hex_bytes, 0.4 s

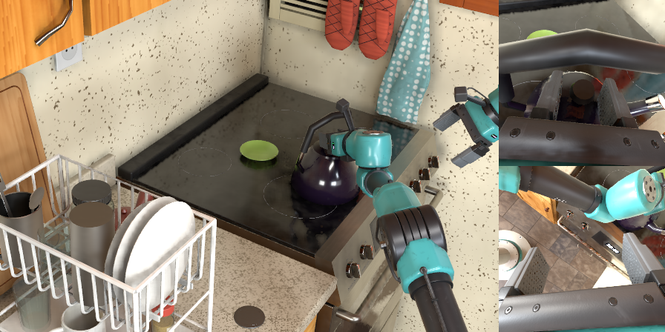R 486 770 1340, -64 76 10, -24 -32 92, 94. L 276 936 1618, -39 37 84, 91 0 42, 46. Camera 1092, 3 54 84, 100 -6 0

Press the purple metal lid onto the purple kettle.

7FE8007FF8008008010007C08007207FF80080081C
